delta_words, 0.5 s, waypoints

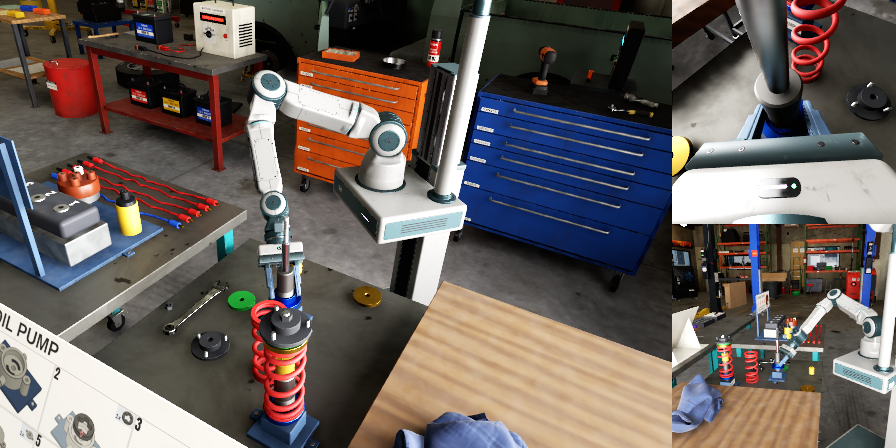R -71 766 916, 20 64 -74, -97 0 -26, 54. Base. Camera 868, 4 52 85, 100 -7 0

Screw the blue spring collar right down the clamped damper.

R right 1 up 1 away 3 cw 43 close 3 B500500500
